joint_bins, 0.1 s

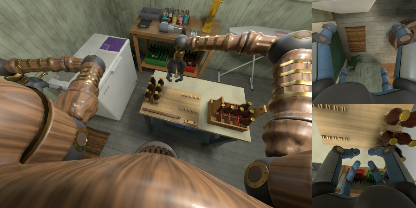R joints 23 94 -107 96 90 -73 25, 679 -19 239, 2 -1 -100, 68 73 1, 42, tips 0 -31 179, 30 0 179, 0 31 179, -31 0 179. L joints 19 69 84 97 -70 -98 13, 334 812 236, -1 0 -100, 61 -80 0, 195, tips 0 110 179, 110 0 179, 0 -110 179, -110 0 179. Torso joints 450. Base. Camera 101 15 874, 45 9 -89, 19 -98 0

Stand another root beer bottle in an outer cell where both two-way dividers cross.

117 127 129 115 132 127 130 55 128 128 128 128 128 128 128 128 128 128 128 128 128 129 127 128 127 127 128 255 128 128 128 128 128 128 128 128 128 128 128 128 125 128 128 128
